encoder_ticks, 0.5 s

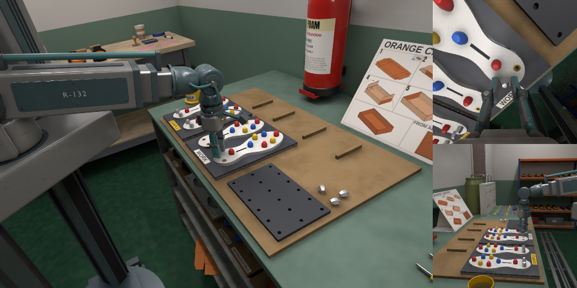R joints -51 79 19 19 0 -79 -136, 360 380 55, 0 0 -100, 11 -99 0, 23. Torso joints 706. Base. Camera 740 -208 525, -46 70 -54, 87 47 -12
1471,2949,19,19,2050,1148,503,23,706,0,0,2048

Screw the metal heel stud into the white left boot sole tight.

1470,2949,19,19,2049,1149,478,0,706,0,0,2048
